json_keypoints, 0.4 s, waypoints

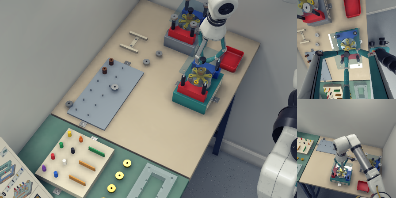R 437 -300 177, 10 -4 -99, -80 59 -10, 15, tips 0 -13 198, 12 8 199, -13 7 199. Base. Camera 48 793 1439, 29 -53 -80, -85 -52 4
{"arm": {"points": [424.4, -295.4, 295.9, 450.6, -310.2, 178.5, 422.7, -289.6, 174.8], "thumb": [0.0, -12.9, 197.7], "index": [11.8, 7.7, 198.8], "middle": [-12.7, 7.1, 198.9]}, "base": [0.0, 0.0, 0.000]}

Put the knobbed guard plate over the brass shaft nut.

{"arm": {"points": [426.6, -297.9, 281.6, 454.9, -313.8, 163.9, 418.6, -287.3, 160.2], "thumb": [0.0, 9.1, 189.7], "index": [-21.2, -11.1, 181.8], "middle": [21.3, -11.9, 180.9]}, "base": [0.0, 0.1, 0.000]}
